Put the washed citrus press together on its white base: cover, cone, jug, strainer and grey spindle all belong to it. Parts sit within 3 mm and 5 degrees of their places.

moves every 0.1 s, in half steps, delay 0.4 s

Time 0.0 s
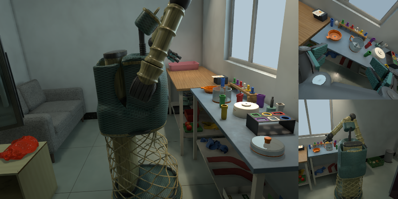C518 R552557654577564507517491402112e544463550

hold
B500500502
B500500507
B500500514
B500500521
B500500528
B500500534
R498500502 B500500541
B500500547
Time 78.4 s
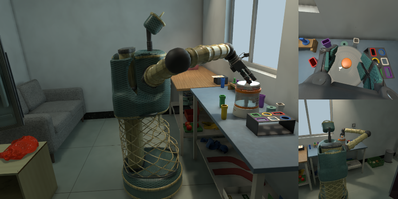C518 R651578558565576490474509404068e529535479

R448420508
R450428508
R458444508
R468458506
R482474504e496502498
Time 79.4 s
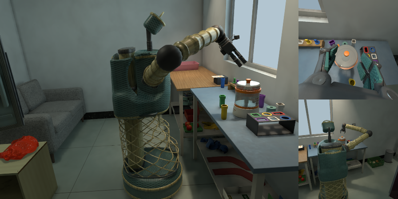C518 R635552560565575490474509404068e519531478

hold
hold
hold
hold
hold
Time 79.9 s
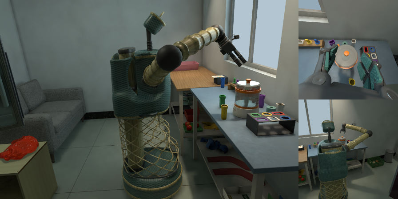C518 R635552560565576489474508404068e519531478

hold
hold
hold
hold
hold
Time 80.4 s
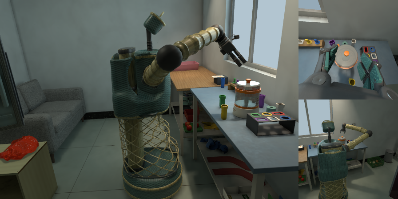C518 R635552560565576489474508404068e519531478

hold
hold
hold
hold
hold
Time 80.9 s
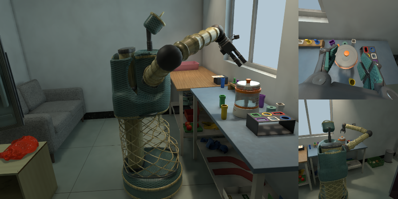C518 R635552560565576489474508404068e519531478

done
